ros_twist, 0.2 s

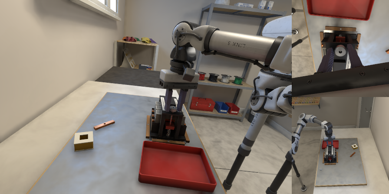R 612 85 153, 0 0 -100, 96 29 0, 34. Base. Camera 706 539 364, 0 -93 -38, -99 -5 10

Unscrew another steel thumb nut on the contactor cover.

twist: {linear: {x: 0.000, y: 0.000, z: 0.000}, angular: {x: 0.00, y: 0.00, z: -0.62}}
gripper: {position: 0.034}
cmd_vel: {linear: {x: 0.000, y: 0.000}, angular: {z: 0.00}}
